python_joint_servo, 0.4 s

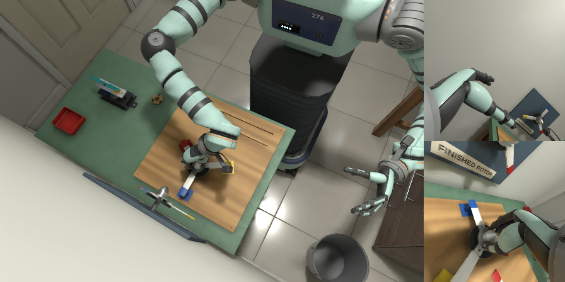R joints 95 37 -86 88 104 -123 172, 567 -121 56, 0 0 -100, 54 -84 0, 20, tips 12 23 104, 20 55 105, 5 56 105. L joints -4 40 9 124 99 -13 42, 474 282 178, 48 -87 11, -86 -49 -12, 81, tips 13 10 103, 18 -89 104, 3 -89 105. Torso joints 196. Base. Camera 722 125 867, -27 -27 -92, -48 87 -11
right.servo_j([1.649, 0.643, -1.506, 1.542, 1.820, -2.154, 3.007])
right.gripper.move(0.020)
right.move_thumb(0.012, 0.023, 0.104)
right.move_index(0.020, 0.055, 0.105)
right.move_middle(0.005, 0.056, 0.105)
left.servo_j([-0.073, 0.703, 0.164, 2.166, 1.735, -0.235, 0.726])
left.gripper.move(0.081)
left.move_thumb(0.013, 0.010, 0.103)
left.move_index(0.018, -0.089, 0.104)
left.move_middle(0.003, -0.089, 0.105)
torso.move(0.196)
base.move(0.000, 0.000, 0.000)

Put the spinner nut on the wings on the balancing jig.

right.servo_j([2.108, 0.382, -2.262, 1.280, 2.410, -1.631, 3.015])
right.gripper.move(0.005)
right.move_thumb(0.015, 0.038, 0.100)
right.move_index(0.018, 0.041, 0.101)
right.move_middle(0.005, 0.045, 0.102)
left.servo_j([-0.073, 0.715, 0.157, 2.167, 1.731, -0.221, 0.728])
